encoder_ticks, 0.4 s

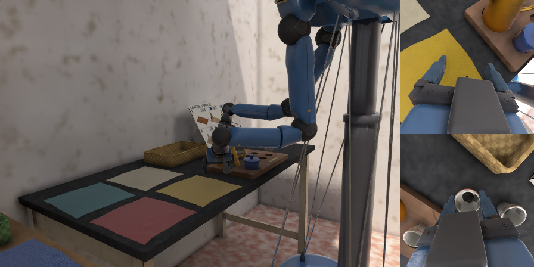R joints -14 21 73 10 -80 -34, 595 -50 850, 20 22 -96, 74 -67 0, 55. L joints 48 -13 108 42 -98 -91, 363 305 865, 45 -50 -74, -75 -67 0, 94. Torso joints 737. Base. Camera -350 1354 1255, 59 -78 -18, -80 -60 -3
1890,2289,2881,2158,1136,1657,55,2590,1896,3282,2530,937,1013,94,737,0,0,2048

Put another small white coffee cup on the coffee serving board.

1892,2235,3035,2157,1037,1671,52,2590,1895,3283,2530,937,1013,94,737,0,0,2048
